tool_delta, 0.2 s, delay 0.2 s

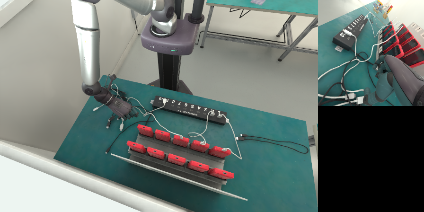R -195 701 315, 8 100 -3, 90 -8 -43, 38, tips 15 10 112, 15 82 113, 7 44 74, -10 40 66, -21 39 60. Base. Camera 754, -5 89 45, 100 6 0

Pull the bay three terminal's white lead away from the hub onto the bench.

R500503474500500500498t500501500i500499500m500500500r500500500l500500500
